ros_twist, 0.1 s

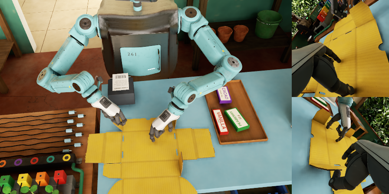R 507 -129 915, 7 8 -99, 62 78 11, 23, tips 19 23 104, 16 77 108, 6 44 74. L 559 55 876, 2 -1 -100, -52 85 -2, 51, tips 12 1 124, 14 -86 125, 6 -44 66. Base. Camera 1199 -14 1796, -68 2 -73, 7 100 -4

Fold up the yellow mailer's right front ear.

right_twist: {linear: {x: 0.019, y: -0.102, z: 0.026}, angular: {x: 0.00, y: 0.00, z: 0.00}}
right_gripper: {position: 0.026}
right_thumb: {thumb_x: -0.003, thumb_y: -0.014, thumb_z: 0.007}
right_index: {index_x: 0.000, index_y: 0.000, index_z: 0.000}
right_middle: {middle_x: 0.000, middle_y: 0.000, middle_z: 0.000}
left_twist: {linear: {x: 0.000, y: 0.000, z: 0.000}, angular: {x: 0.00, y: 0.00, z: 0.00}}
left_gripper: {position: 0.036}
left_thumb: {thumb_x: -0.002, thumb_y: 0.021, thumb_z: -0.003}
left_index: {index_x: -0.009, index_y: -0.022, index_z: -0.007}
left_middle: {middle_x: 0.000, middle_y: 0.000, middle_z: 0.011}
cmd_vel: {linear: {x: 0.000, y: 0.003}, angular: {z: 0.01}}
